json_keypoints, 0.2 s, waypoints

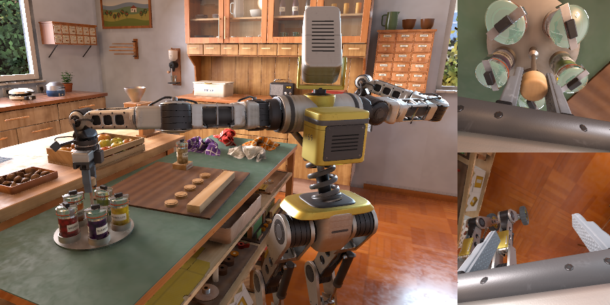R 295 -360 228, 0 0 -100, 0 -100 0, 110. L 83 743 155, 0 1 -100, 97 -24 0, 33. Base. Camera -998 619 555, 92 -27 -28, -28 -96 1
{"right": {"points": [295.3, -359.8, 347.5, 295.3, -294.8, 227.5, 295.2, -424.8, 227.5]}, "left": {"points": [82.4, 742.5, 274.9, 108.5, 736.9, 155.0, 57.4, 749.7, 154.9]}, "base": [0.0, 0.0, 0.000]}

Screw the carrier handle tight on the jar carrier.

{"right": {"points": [295.1, -359.8, 347.6, 295.1, -294.8, 227.5, 295.1, -424.8, 227.6]}, "left": {"points": [82.2, 742.7, 275.0, 97.7, 730.6, 154.9, 66.4, 756.4, 155.1]}, "base": [0.0, -0.1, 0.000]}
